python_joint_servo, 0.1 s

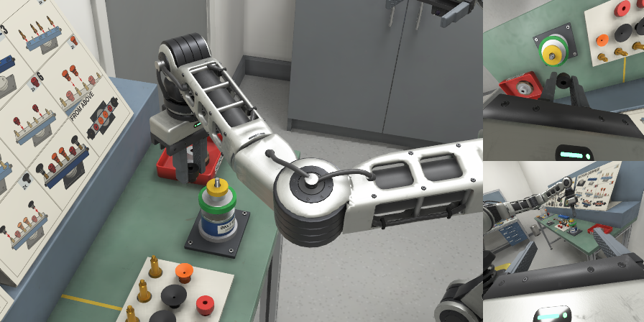R joints 10 36 14 117 -62 79 -45, 378 -181 261, 18 98 -7, 98 -18 -6, 110. L joints 78 46 -67 74 78 -101 13, 533 324 141, 1 0 -100, 20 98 0, 26. Torso joints 430. Base. Camera 34 909 807, 43 -63 -65, -82 -57 1
right.servo_j([0.173, 0.635, 0.240, 2.049, -1.075, 1.378, -0.788])
right.gripper.move(0.110)
left.servo_j([1.364, 0.808, -1.167, 1.289, 1.358, -1.764, 0.233])
left.gripper.move(0.026)
torso.move(0.430)
base.move(0.000, 0.000, 0.000)

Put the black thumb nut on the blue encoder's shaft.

left.servo_j([1.344, 0.821, -1.118, 1.353, 1.349, -1.806, 0.765])
left.gripper.move(0.000)
